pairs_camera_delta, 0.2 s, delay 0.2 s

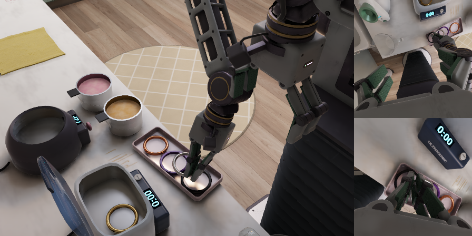R 44 124 873, -30 82 49, -84 -47 28, 7. L 147 -10 575, 0 71 70, -58 -57 58, 112. Camera 755, 0 -71 -70

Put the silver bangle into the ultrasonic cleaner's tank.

R: position x=+1 y=-15 z=-15 rotation rx=+0.1 ry=+0.0 rz=+0.1 grip=-7 | L: position x=+0 y=+0 z=+0 rotation rx=+0.0 ry=-0.1 rz=+0.1
